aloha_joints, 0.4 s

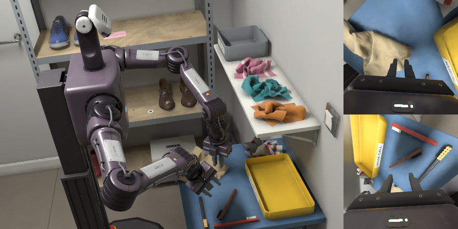R joints 64 83 -92 130 -36 -27 0, 424 -243 99, 47 21 -86, -74 -44 -52, 44. L joints 87 -4 -112 68 -68 4 33, 482 -60 50, 0 0 -100, 77 -64 0, 19. Torso joints 762. Base. Camera 240 -1318 1207, 4 82 -57, 99 -12 -9
[1.511, -0.064, -1.951, 1.187, -1.194, 0.075, 0.583, 0.17, 1.119, 1.454, -1.606, 2.264, -0.636, -0.466, -0.008, 0.40, 0.762, 0.000, 0.000, 0.000]

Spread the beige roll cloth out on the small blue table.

[1.499, -0.091, -1.967, 1.147, -1.185, 0.085, 0.548, 0.17, 1.264, 1.346, -1.662, 2.243, -0.905, -0.394, -0.059, 0.40, 0.762, 0.000, 0.000, 0.000]
